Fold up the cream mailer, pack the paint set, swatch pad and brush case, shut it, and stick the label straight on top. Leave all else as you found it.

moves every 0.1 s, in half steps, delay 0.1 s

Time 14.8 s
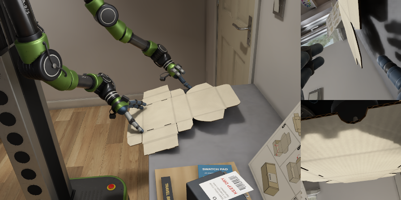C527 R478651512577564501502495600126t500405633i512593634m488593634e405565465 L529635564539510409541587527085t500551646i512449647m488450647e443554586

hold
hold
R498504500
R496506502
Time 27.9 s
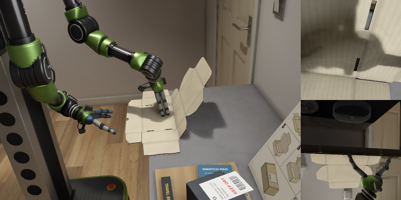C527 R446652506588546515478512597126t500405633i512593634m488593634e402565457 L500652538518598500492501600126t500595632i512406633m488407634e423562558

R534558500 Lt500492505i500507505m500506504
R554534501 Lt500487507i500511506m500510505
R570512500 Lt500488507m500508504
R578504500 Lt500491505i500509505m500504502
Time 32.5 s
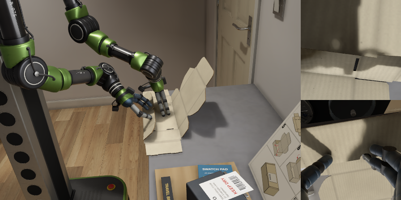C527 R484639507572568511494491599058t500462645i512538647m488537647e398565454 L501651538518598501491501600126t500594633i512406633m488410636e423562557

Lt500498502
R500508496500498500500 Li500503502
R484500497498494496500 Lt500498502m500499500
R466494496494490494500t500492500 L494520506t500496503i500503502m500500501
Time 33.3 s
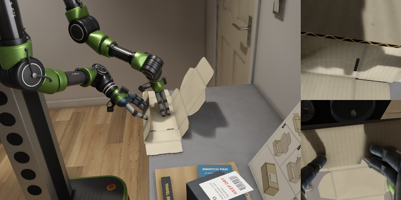C527 R478638506574566511489495599069t500452646i512538647m488537647e397565449 L501652538518598501490501600126t500595632i512406633m488409635e423562557

R442518499491490489500t500506500 Lt500496503i500504503m500500501
R448522499491490489500t500506500 Lt500497502i500503502m500499500
R464518498t500505500
Li500505503m500502501
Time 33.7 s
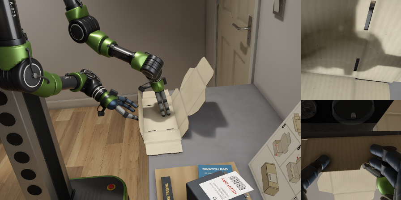C527 R469639506578562512483501599063t500457646i512538647m488537647e397564446 L501652538518598500490501600126t500595632i512405633m488409636e423562557

Lt500497502i500503502m500499499
Lt500498502
hold
hold
Lt500495503i500504503m500501501
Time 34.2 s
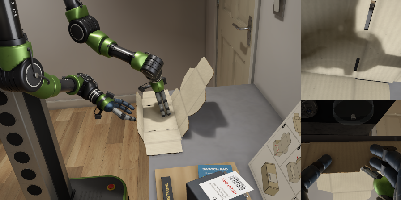C527 R466641506579561513482503598061t500460646i512538647m488537647e398564445 L501652538518598500491501600126t500596632i512405633m488408635e423562557

Rt500514500m500515500 Lt500492505i500506504m500504502
Rt500517500m500516501 Lt500493504i500505503m500503501
Rm500521499 Lm500503501
Rm500518498 Lm500501501
Rm500516498 Lt500496503i500505503m500500501
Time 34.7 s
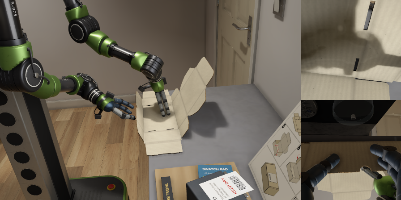C527 R466641506579561513482503598054t500475646i512538647m488554648e398564445 L501652538518598501490501600126t500594632i512405633m488410635e423562557

Rm500512498 Lt500497502i500504502m500499500
Rm500510498
Rm500509498 Lt500497502i500503502
Rm500508498 Lt500498502m500499499
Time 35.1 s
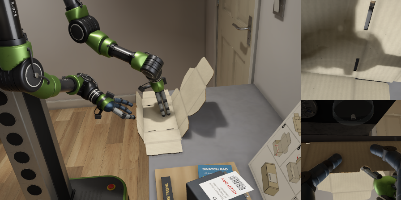C527 R466641506579561513482503598061t500477646i512538647m488571645e398564445 L501652538518598501490501600126t500595632i512405633m488409636e423562557

Rm500507498
Rm500507498 Lm500499499
Rm500507498 Lt500496503i500504502m500500501
Rm500507498 Lt500492505i500506504m500503502
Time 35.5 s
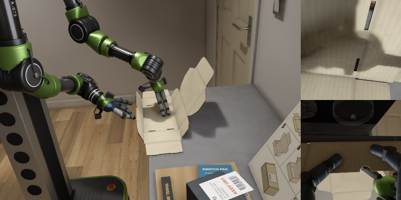C527 R466641506579561513482503598066t500477646i512538647m488581643e398564445 L501652538518598500491501600126t500596632i512405633m488409635e423562557

Rm500504498 Lt500493504i500505503
hold
R496490494504490502500 Lt500493504
R491476481512476507500 Lt500495503m500501500
R486460467518464509500 Lt500497502i500504502m500499500
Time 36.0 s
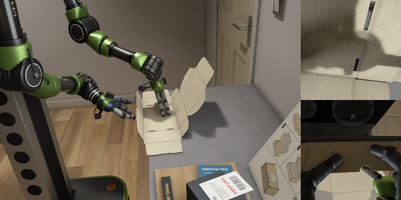C527 R466641506578561514481503598069t500477646i512538647m488587640e398564444 L501652538518598501490501600126t500594632i512405633m488409636e423562557

R482446457520456509500
R493438452518456507500 Lt500498502i500503502
R507432448516458503500 Lt500498502
R531436450514464499500 Lm500499499
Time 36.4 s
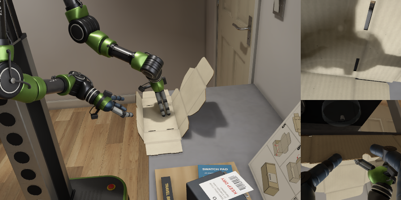C527 R464633500570563535461492592069t500477646i512538647m488588640e388558426 L501652538518598500490501600126t500595632i512405633m488408636e423562557

R559446455511470491500 Lt500497502
R584460463505476484500 Lt500495503i500503502m500501500
R604472462497476476500 Lt500493504i500505503m500503501
R615482458492474471500 Lt500493505m500503502
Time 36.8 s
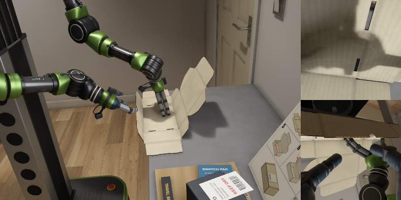C527 R471624493563558552444487582069t500477646i512538647m488588640e366553429 L501652538518598500491501600126t500596632i512406633m488408635e423562557

R603492456489476473500 Li500506504
R578500460489480479500 Lt500495504i500505503m500501501
R556504469489484483500 Lt500496503i500504502m500501500
R544504472489488485500 Li500505503m500502501
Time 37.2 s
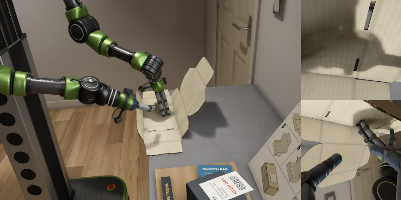C527 R487622487563552558433500574069t500477646i512538647m488588640e364557450 L501652538518598500491501600126t500595632i512406633m488410636e423562557

R541502476491488487500 Li500504502m500499500
R531504480492490492500 Lt500493504i500505503m500501501
R521502487
Lt500494504i500504503m500501500
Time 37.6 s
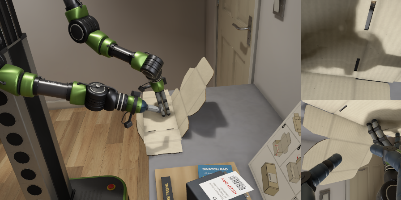C527 R493622483563551559428508569069t500477646i512538647m488588640e368559457 L501652538518598500491502600126t500596632i512406633m488409636e423562557

Lt500496503m500500499
Lt500497502i500504502
Li500505503m500501501
Li500503502m500499500
hold
R504500500500498500500 Lt500497502
R519504487498488496500 Li500504503m500502501
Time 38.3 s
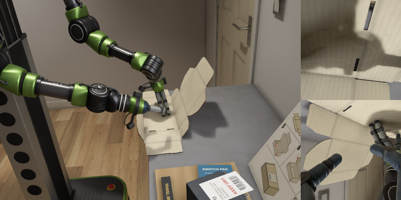C527 R494623481562551560427510568069t500477646i512538647m488588640e369559458 L501652538518598501491501600126t500595632i512405633m488408635e423562557

R540510472495476488500
R554514459491466483500 Lt500498502m500501501
R561516455489462479500 Lt500497502m500501501
R561514455487460477500 Li500504502m500500501
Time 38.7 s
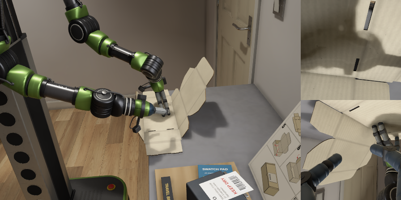C527 R499624478558549565421515560069t500477646i512538647m488588640e376561462 L501652538518598501491501600126t500595632i512405633m488409635e423562557

R557514455487460475500 Lt500495504i500505503m500501501
R557514457487462475500 Lt500496503m500501500
R557514457487462475500 Li500503502
R556518459487462475500 Lm500499500
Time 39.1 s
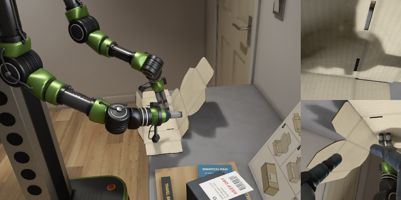C527 R508626471549547573413529539069t500477646i512538647m488588640e393565462 L501652538518598500491501600126t500596632i512406633m488409636e423562557

R556524463487462477500 Lt500495503i500504502m500501500
R548540475491464483500 Lt500493504i500505503m500502501
R539554488494468492500 Lt500494504i500506504m500503502
R530562500496470498500 Lt500496503i500504502m500500501
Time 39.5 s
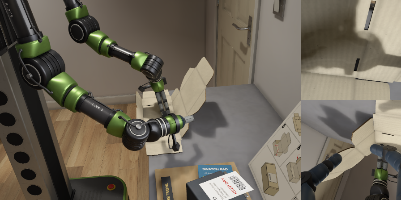C527 R517630465539546580411543519069t500477646i512538647m488588640e414564453 L501652538518598500491501600126t500595632i512406633m488409635e423562557

R517550523498478502500 Lt500497502i500503502m500499500
R507534546 Lt500497502
R498522564 Lt500497502m500499499
R500514572 Li500504502m500501500
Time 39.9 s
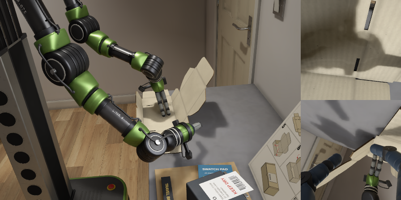C527 R520639467528546584410544506069t500477646i512538647m488588640e433559445 L501652538518598500491501600126t500595632i512405633m488409636e423562558

R502508574
R506504572 Li500502501m500499499
R504502572 Lt500498501
R498500570 Lt500497502
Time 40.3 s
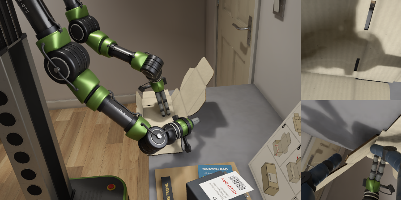C527 R521640479527547584410543505069t500477646i512538647m488588640e433560450 L501652538518598500491501600126t500595632i512406633m488409635e423562557

R485498555 Li500504502m500502501
R474498537i500498499 Li500503502m500501500
R463498522t500501499 Lt500496503m500501501
R459496512t500502499i500499500 Li500504502
